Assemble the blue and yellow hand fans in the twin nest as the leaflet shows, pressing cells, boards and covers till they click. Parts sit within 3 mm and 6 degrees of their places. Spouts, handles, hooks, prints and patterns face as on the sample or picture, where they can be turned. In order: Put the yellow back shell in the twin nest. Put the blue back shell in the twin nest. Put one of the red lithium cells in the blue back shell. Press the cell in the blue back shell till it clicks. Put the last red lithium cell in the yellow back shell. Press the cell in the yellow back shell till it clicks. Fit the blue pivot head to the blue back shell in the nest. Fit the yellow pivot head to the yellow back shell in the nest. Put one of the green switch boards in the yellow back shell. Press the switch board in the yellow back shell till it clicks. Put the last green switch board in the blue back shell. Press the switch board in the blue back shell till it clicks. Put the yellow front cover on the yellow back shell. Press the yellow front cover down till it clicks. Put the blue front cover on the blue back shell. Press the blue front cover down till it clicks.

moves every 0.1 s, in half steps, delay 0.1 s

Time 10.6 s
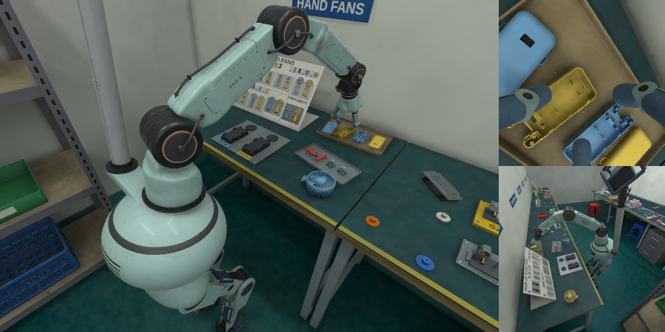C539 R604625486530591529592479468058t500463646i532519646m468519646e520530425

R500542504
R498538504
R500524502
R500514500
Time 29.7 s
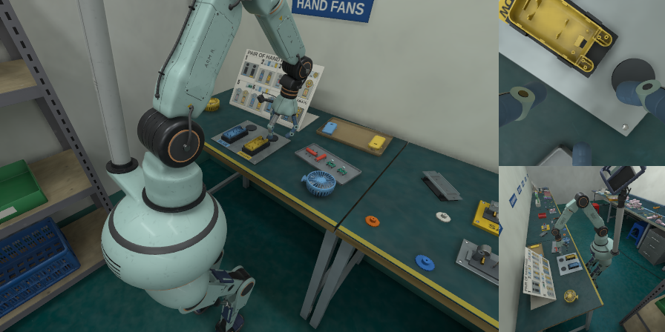C539 R531621456481598493548515586066t500459646i536520647m465521646e496503418

R594498454479416494500
R596500452479418492500
R596504452481420490500
R589510456483428488500
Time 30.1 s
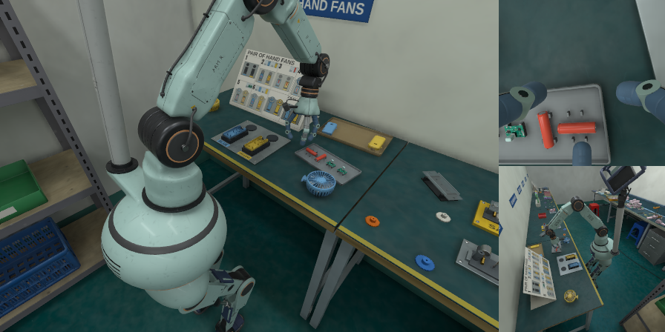C539 R552621445496596471492529595066t500459646i536520647m465521646e503508420

R577516462487434487500
R555522472490442485500
R530524485493450487500
R511520495495464491500
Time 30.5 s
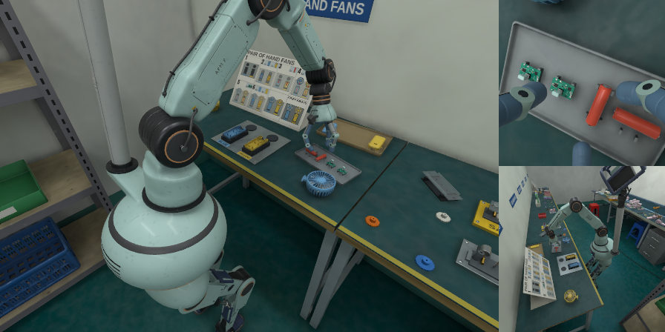C539 R568624437519592466455539580066t500459646i536520647m465521646e504509420

R502510500499482494500
hold
hold
hold
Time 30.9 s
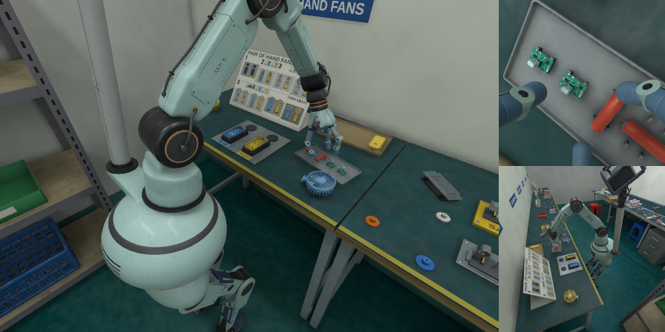C539 R569626437526591468447541574066t500459646i536520647m465521646e504509420

hold
R500512502
R500526502
R500532502
R500528502
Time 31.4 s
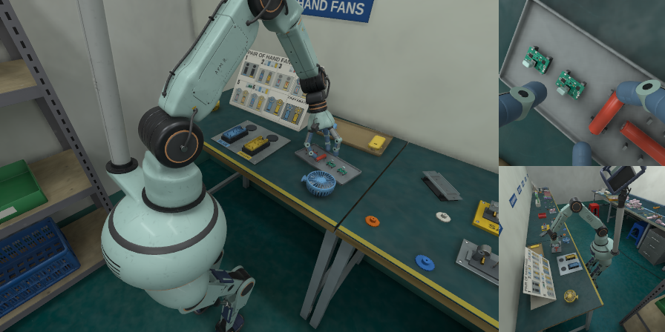C539 R569630437526591468447542574066t500459646i536520647m465521646e505511421

R500516502
R500506500
hold
hold
